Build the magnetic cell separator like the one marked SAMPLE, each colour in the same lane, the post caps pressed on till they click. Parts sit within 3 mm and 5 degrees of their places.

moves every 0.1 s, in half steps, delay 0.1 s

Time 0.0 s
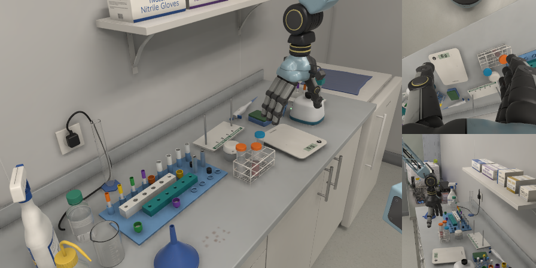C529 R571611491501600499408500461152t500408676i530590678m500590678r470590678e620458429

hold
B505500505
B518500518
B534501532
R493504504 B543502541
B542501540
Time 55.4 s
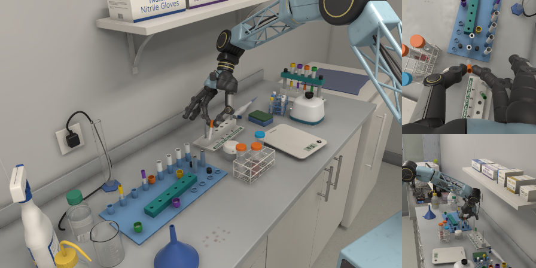C529 R510631519474585454413500549007t500485676i530595676m500515678r470600674e591528464

R530512583529510482500
R504506581534518478500
R486502578537522476500
R476498566534522476500
R472498549527518480500
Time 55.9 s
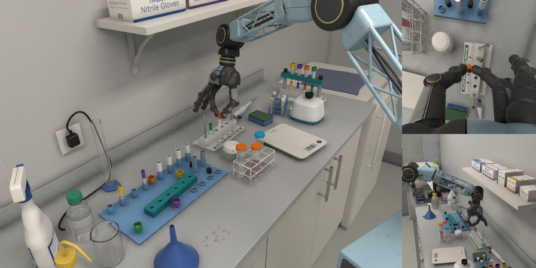C529 R513634541487598482421501562007t500485676i530595676m500515678r470600674e582530461

R479506530520514487500
R488512515512508492500
R491510504
R497506502
hold
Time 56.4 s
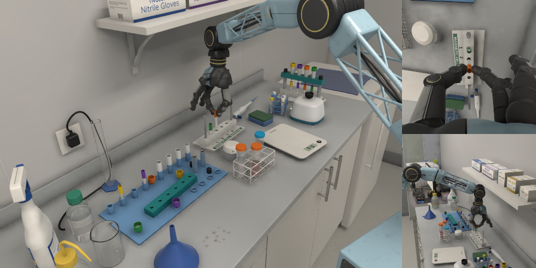C529 R510636545493599492425501567007t500485676i530595676m500515678r470600674e576532460

hold
hold
hold
R500508500503500501500
R502516499504502502500
R501518497
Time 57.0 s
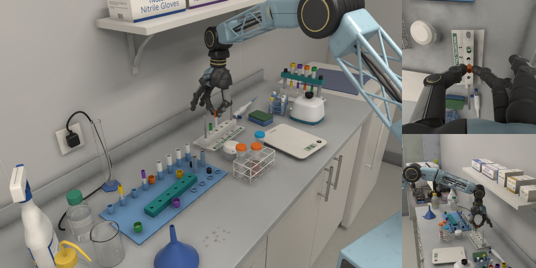C529 R510637545493600493426499567007t500485676i530595676m500515678r470600674e577531459

R502516499
R500520500
R500526500
R500530500
R502528499
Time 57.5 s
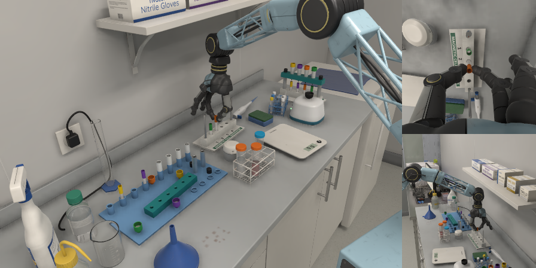C529 R510643545492599494426498567007t500485676i530595676m500515678r470600674e576533460

R502518499
R500508500
hold
hold
hold
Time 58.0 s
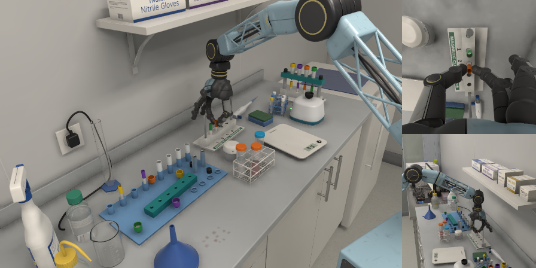C529 R510647545492599494426498567007t500485676i530595676m500515678r470600674e575534461

R500498500t500506497m500489496r500499500
Rt500502499m500496499
Rt500499500m500501500r500501500
Rr500501500
Rt500499500
R500496500t500499500m500500499
R502482499t500497500m500503500
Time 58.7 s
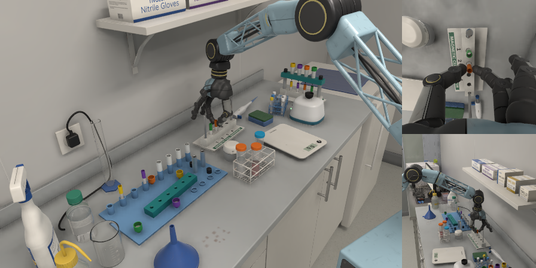C529 R510646545492599494426498567010t500483676i530595676m500517678r470600674e576534461

R502466496t500493500i500510495m500506500r500508495
R505460482498502501500i500519489r500513492
R508460461498504501500i500520488m500502500r500518488
R514460436498508501500t500498500i500518488
R514458415498510501500i500511492r500509493
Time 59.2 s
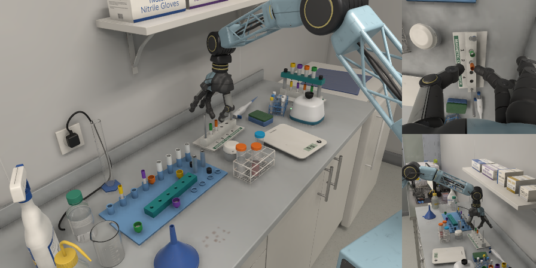C529 R511637539491599493428498569022t500476676i530614665m500522678r470616665e579524453

R510456401497512502500i500508494r500506495
R502452392496512500500r500505495
R484450391496510500500
R463454395496508500500i500501499r500503497
R443464404497506499500r500503497
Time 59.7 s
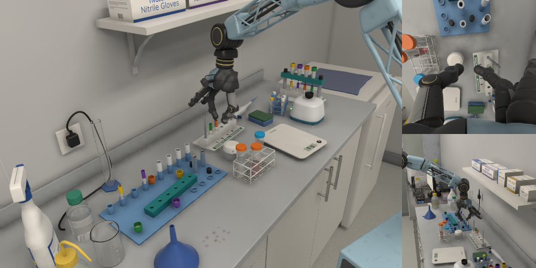C529 R511625511489599492435498576022t500476676i530624657m500521678r470620661e586508433

R425474410497504499500r500503497e480488454
R414494415r500503497e467500467
R410514420497498502500r500503497e463510479
R410530427r500503497
R410538430497496502500r500503497
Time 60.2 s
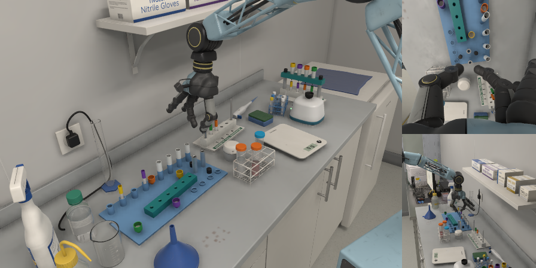C529 R489623488488599491437500578022t500476676i530625657m500521678r470618663e577509425

R404540436r500503497
R401540443499496503500
R399534451499494503500
R404526458
R416520469498496501500r500506495
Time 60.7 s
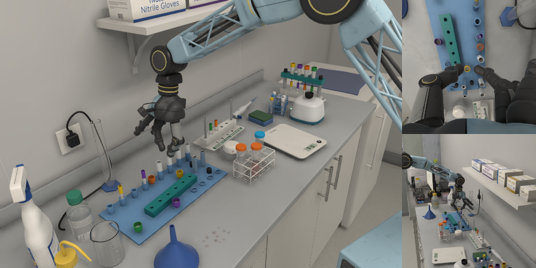C529 R462633472488599489434500575022t500476676i530625657m500521678r470616665e560520425

R433516477499496503500
R456518488499498503500
R477520494r500505496
R492516498r500505496
Rr500505496
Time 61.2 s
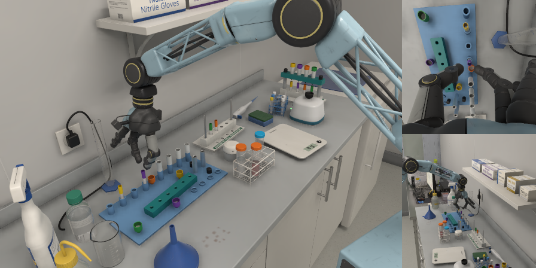C529 R449639467488599488432501574022t500476676i530625657m500521678r470621661e552527426

R503500501r500504496
hold
Rr500503497
hold
R500500500
R500508500500498500500r500504496
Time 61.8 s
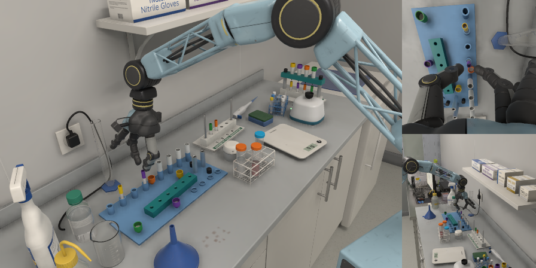C529 R449639467487599488432500574022t500476676i530625657m500521678r470622659e553527426

R500518500
R500526500
R500528500r500504496
R500526500
R500522500
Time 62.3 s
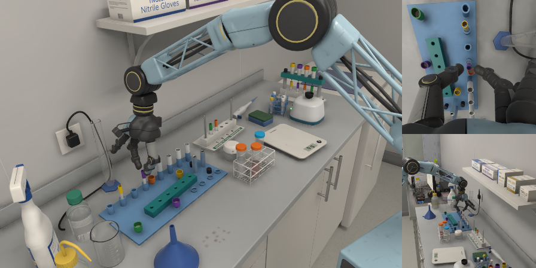C529 R449645467488599488432500573022t500476676i530625657m500521678r470622660e551529427

R500512500
R500504500
hold
hold
R500502500t500504500m500497500r500503497
Rt500505500m500495500
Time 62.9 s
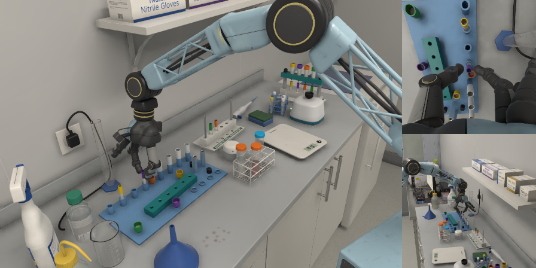C529 R449647467488599488432500573021t500477676i530625657m500521678r470622660e550530427

R500502500t500505500
Rt500505500m500495500
Rt500505500m500495500
Rt500505500m500495500
R500500500499500498500t500502499m500497499
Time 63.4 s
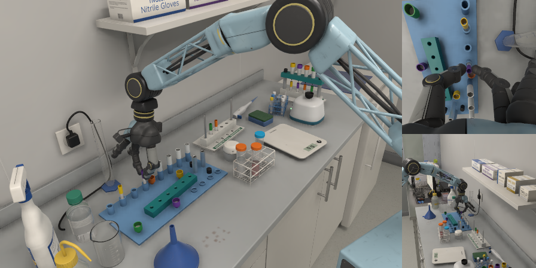C529 R449648467488599488432500573009t500483676i530625657m500515679r470621660e550530427

Rt500504497i500496503m500492496r500501499
R500498500t500508496i500493506m500487494r500497502
R502492499t500509496i500493506m500486494r500494505
R502478499i500492506r500493505
R501466502i500492506r500495504
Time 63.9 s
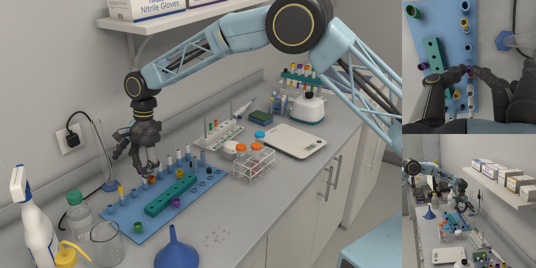C529 R449646467488599488432501573007t500484675i530617664m500514677r470613666e551529427

R504454502i500492506r500496503
R509450503i500492505r500494504
R529458512500502500500i500492505r500497502
R552472521498504501500i500493504
R577480534499506503500i500492504r500499501
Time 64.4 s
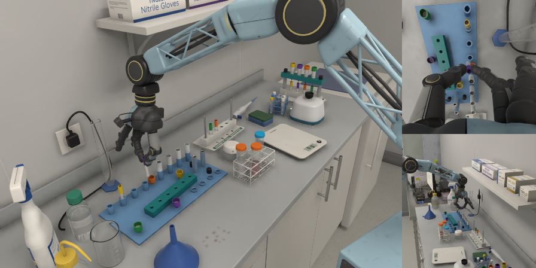C529 R455635470488598488433501574007t500484675i530605672m500514677r470607671e557523426

R590480544499506503500
R603476553497506502500i500494503r500499500
R606470560497508502500i500495502r500501499
R602462565498506501500e560466504
R595458570498504501500e553472504
